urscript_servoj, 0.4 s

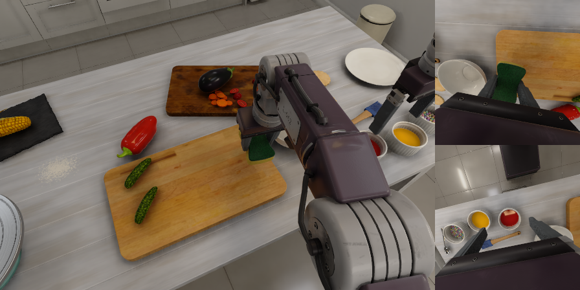R joints 9 36 67 0 76 -9, 506 -255 158, 0 0 -100, 0 100 0, 110. L joints -15 57 43 0 67 5, 612 42 103, 22 -5 -97, 18 98 -1, 49. Torso joints 632. Camera 293 278 643, 53 -22 -82, -40 -91 -2
servoj([0.1503, 0.6358, 1.1780, -0.0010, 1.3278, -0.1498]) # right
rq_move(0) # right
servoj([-0.2603, 0.9889, 0.7475, -0.0068, 1.1780, 0.0839]) # left
rq_move(140) # left
set_torso([0.632])

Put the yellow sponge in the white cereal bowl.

servoj([-0.3164, 0.9656, 0.7837, -0.0008, 1.0589, 0.0204]) # left
rq_move(144) # left
